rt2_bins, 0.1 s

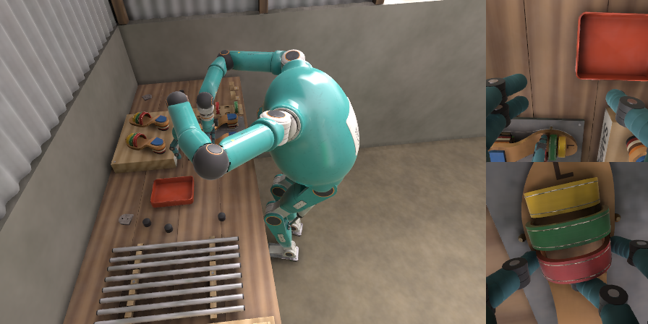R 412 42 44, 2 0 -100, 18 -98 1, 34, tips 0 -32 145, 12 44 146, -12 -8 142. L 385 294 200, -1 0 -100, 95 32 -1, 73, tips 0 46 145, 12 -44 146, -12 -44 147. Base. Camera -45 1010 956, 21 -67 -71, -97 -25 -4

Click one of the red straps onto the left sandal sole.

0 128 128 131 128 128 128 217 128 128 128 128 128 128 128 128 128 128 128 128 128 128 128 108 128 128 128 128 128 128 128 128 128 128 128 128
